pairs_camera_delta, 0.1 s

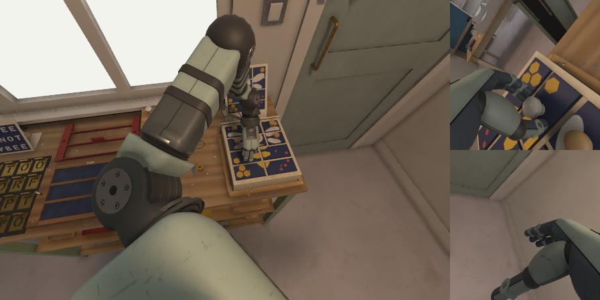R 518 247 266, 0 52 85, 73 -58 36, 81, tips 13 -10 103, 18 89 104, 3 90 105, -11 90 102. L 79 10 714, 1 52 85, -12 -85 52, 39, tips 13 -13 104, 20 -65 105, 6 -65 105, -8 -34 53. Base. Head 47 58. Camera 716, 0 -52 -85

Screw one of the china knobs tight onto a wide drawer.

R: position x=+1 y=+1 z=+0 | L: position x=+1 y=+0 z=-1 rotation rx=-0.2 ry=-14.1 rz=-23.0 grip=+1 thumb thumb_x=+0 thumb_y=+0 thumb_z=+0 index index_x=+0 index_y=-1 index_z=+0 ring ring_x=+0 ring_y=+0 ring_z=+2 | base forward=+0 left=+0 turn_left=+0.0 | head pan=-0.1 tilt=+0.0
